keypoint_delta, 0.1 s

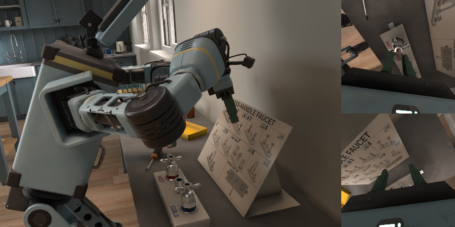R 160 262 818, 29 96 0, -15 5 -99, 56. L -33 404 984, 0 100 0, 92 0 -40, 23. Base. Camera 570, -2 29 96, 100 7 0

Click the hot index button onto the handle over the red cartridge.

R500500500 L500518498480499510523499492
